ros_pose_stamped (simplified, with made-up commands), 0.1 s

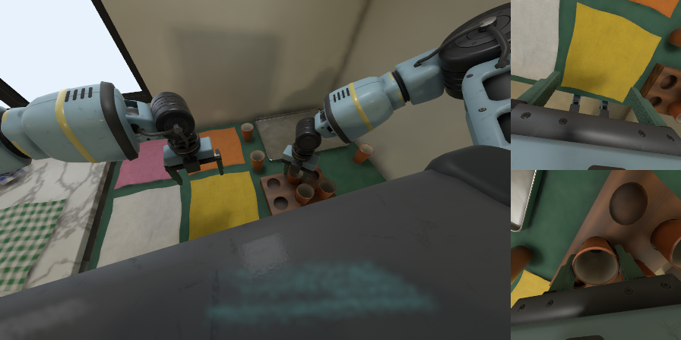R 415 -268 70, 0 -1 -100, -73 -68 1, 59. L 429 52 190, 0 0 -100, 0 -100 0, 110. Base. Camera 114 -21 608, 56 -17 -81, -29 -96 0
right_pose: {position: {x: 0.4147, y: -0.2683, z: 0.0703}, orientation: {x: 0.917, y: -0.398, z: 0.000, w: 0.003}}
right_gripper: {position: 0.0594}
left_pose: {position: {x: 0.4289, y: 0.0517, z: 0.1896}, orientation: {x: -1.000, y: 0.000, z: 0.000, w: 0.000}}
left_gripper: {position: 0.1100}
base: {forward: 0.0000, left: 0.0000, turn_left: 0.000}

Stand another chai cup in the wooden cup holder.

right_pose: {position: {x: 0.4149, y: -0.2684, z: 0.0695}, orientation: {x: 0.917, y: -0.398, z: 0.000, w: 0.003}}
right_gripper: {position: 0.0785}
left_pose: {position: {x: 0.4292, y: 0.0517, z: 0.1895}, orientation: {x: -1.000, y: 0.000, z: 0.000, w: 0.000}}
